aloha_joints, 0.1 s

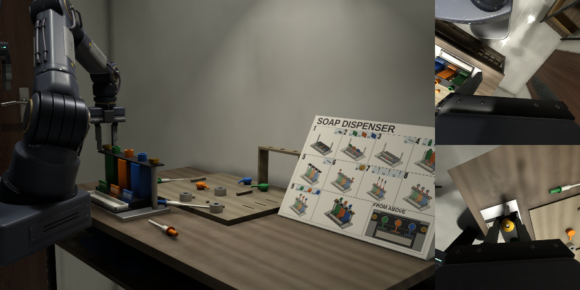R joints -50 60 -45 76 22 62 140, 525 -6 935, 0 0 -100, 75 -66 0, 35. L joints -25 -8 -8 110 -20 84 20, 311 232 1123, 0 0 -100, 0 100 0, 110. Torso joints 519. Base. Camera -790 -903 1192, 92 37 -16, 37 -93 0
[-0.432, -0.140, -0.146, 1.917, -0.357, 1.473, 0.343, 1.00, -0.866, 1.055, -0.785, 1.333, 0.377, 1.089, 2.447, 0.32, 0.519, 0.000, 0.000, 0.000]

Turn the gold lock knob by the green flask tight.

[-0.432, -0.140, -0.146, 1.917, -0.357, 1.473, 0.343, 1.00, -0.809, 1.010, -0.671, 1.335, 0.267, 1.069, 2.045, 0.32, 0.519, 0.000, 0.000, 0.000]
